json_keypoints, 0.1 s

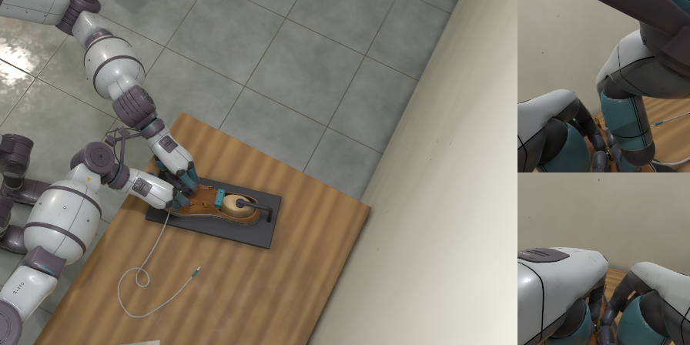R 712 -57 70, 39 17 -90, 85 -44 29, 0, tips 24 46 133, 28 66 136, 9 56 79. L 724 -33 69, 32 -40 -86, -82 34 -47, 0, tips 25 -49 132, 27 -71 136, 8 -55 88. Base. Camera 935 -516 1613, -2 35 -94, 98 19 5
{"right": {"points": [664.9, -77.0, 178.0, 703.8, -52.5, 66.7, 720.8, -61.3, 72.4], "thumb": [24.4, 46.3, 133.0], "index": [27.7, 65.8, 135.8], "middle": [8.6, 56.2, 78.6]}, "left": {"points": [685.6, 15.2, 172.2, 715.8, -29.6, 64.6, 732.2, -36.5, 73.9], "thumb": [24.5, -49.1, 131.9], "index": [27.0, -70.5, 135.7], "middle": [8.5, -54.7, 88.0]}, "base": [0.0, 0.0, 0.000]}

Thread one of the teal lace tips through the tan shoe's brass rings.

{"right": {"points": [665.1, -76.0, 178.3, 703.9, -51.7, 66.9, 720.9, -60.6, 72.7], "thumb": [26.2, 54.8, 128.6], "index": [29.6, 57.3, 130.5], "middle": [8.6, 55.8, 78.6]}, "left": {"points": [684.9, 15.6, 171.4, 715.1, -29.2, 63.7, 731.4, -36.1, 73.1], "thumb": [24.5, -52.7, 130.9], "index": [28.0, -64.2, 132.8], "middle": [8.4, -54.7, 84.0]}, "base": [-0.1, -0.1, 0.000]}
